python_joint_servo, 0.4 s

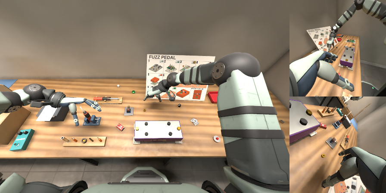R joints 119 2 8 82 -33 -26 -66, 538 -46 91, 3 0 -100, 9 100 0, 60, tips 12 -10 103, 13 89 104, 5 36 63, -8 34 55. L joints 155 43 -20 112 -39 -58 -35, 354 240 225, -56 -51 -66, -67 75 -1, 81, tips 13 10 103, 18 -89 104, 3 -89 105, -11 -90 102. Torso joints 738. Base. Head 0 52. Camera 130 2 644, 62 0 -79, 0 -100 0
right.servo_j([2.085, 0.031, 0.134, 1.439, -0.569, -0.458, -1.154])
right.gripper.move(0.060)
right.move_thumb(0.012, -0.010, 0.103)
right.move_index(0.013, 0.089, 0.104)
right.move_middle(0.005, 0.036, 0.063)
right.move_ring(-0.008, 0.034, 0.055)
left.servo_j([2.698, 0.753, -0.341, 1.947, -0.673, -1.006, -0.611])
left.gripper.move(0.081)
left.move_thumb(0.013, 0.010, 0.103)
left.move_index(0.018, -0.089, 0.104)
left.move_middle(0.003, -0.089, 0.105)
left.move_ring(-0.011, -0.090, 0.102)
torso.move(0.738)
base.move(0.000, 0.000, 0.000)
head.move(-0.001, 0.900)

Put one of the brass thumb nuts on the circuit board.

right.servo_j([2.073, -0.032, 0.175, 1.474, -0.534, -0.397, -1.109])
right.move_thumb(0.012, -0.011, 0.104)
right.move_index(0.012, 0.089, 0.104)
left.servo_j([2.698, 0.752, -0.339, 1.947, -0.672, -1.004, -0.610])
head.move(-0.002, 0.899)
